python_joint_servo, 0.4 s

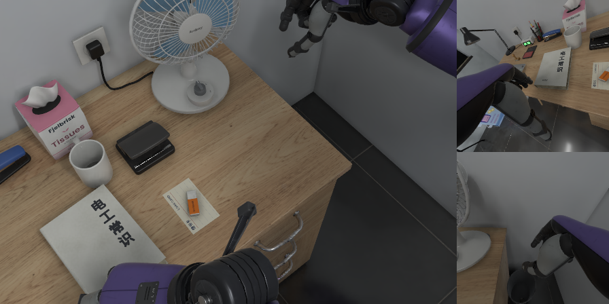R joints -13 13 33 113 5 -58 56, 566 -798 796, 46 8 -88, 34 -94 10, 37, tips 26 38 218, 26 126 220, 11 76 130, -17 70 116, -37 69 104. L joints 39 5 -56 90 4 -87 56, 763 -36 839, 0 0 -100, -100 0 0, 168, tips 26 18 216, 37 -182 218, 7 -183 219, -22 -184 213, -49 -181 180. Torso joints 577. Camera 582 165 1744, 9 -52 -85, -99 -13 -3
right.servo_j([-0.235, 0.234, 0.575, 1.965, 0.088, -1.016, 0.977])
right.gripper.move(0.037)
right.move_thumb(0.026, 0.038, 0.218)
right.move_index(0.026, 0.126, 0.220)
right.move_middle(0.011, 0.076, 0.130)
right.move_ring(-0.017, 0.070, 0.116)
right.move_little(-0.037, 0.069, 0.104)
left.servo_j([0.687, 0.086, -0.971, 1.575, 0.062, -1.516, 0.970])
left.gripper.move(0.168)
left.move_thumb(0.026, 0.018, 0.216)
left.move_index(0.037, -0.182, 0.218)
left.move_middle(0.007, -0.183, 0.219)
left.move_ring(-0.022, -0.184, 0.213)
left.move_little(-0.049, -0.181, 0.180)
torso.move(0.577)

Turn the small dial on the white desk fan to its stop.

right.servo_j([-0.186, 0.168, 0.385, 2.055, -0.271, -1.107, 1.418])
right.gripper.move(0.036)
left.servo_j([0.687, 0.087, -0.971, 1.577, 0.062, -1.514, 0.971])
